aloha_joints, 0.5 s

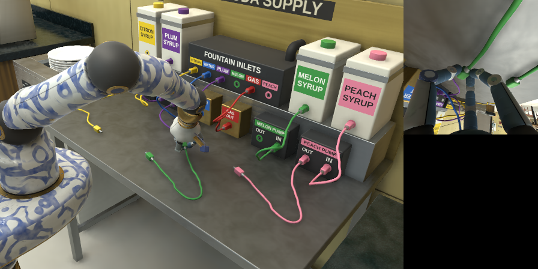R joints 78 55 63 112 -28 37 -152, 496 -113 36, 28 43 -86, -82 57 2, 10, tips 0 -27 146, 5 2 147, -6 2 147. Torso joints 476. Base. Camera -230 -817 648, 66 57 -49, 67 -74 4
[1.361, 0.953, 1.106, 1.960, -0.485, 0.640, -2.645, 0.07, 0.000, -0.027, 0.146, 0.005, 0.002, 0.147, -0.006, 0.002, 0.147, 0.476, 0.000, 0.000, 0.000]

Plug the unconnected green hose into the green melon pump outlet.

[1.470, 0.812, 1.007, 1.991, -0.386, 0.430, -2.365, 0.17, 0.000, -0.003, 0.135, -0.025, -0.014, 0.120, 0.026, -0.014, 0.120, 0.476, 0.000, 0.000, 0.000]
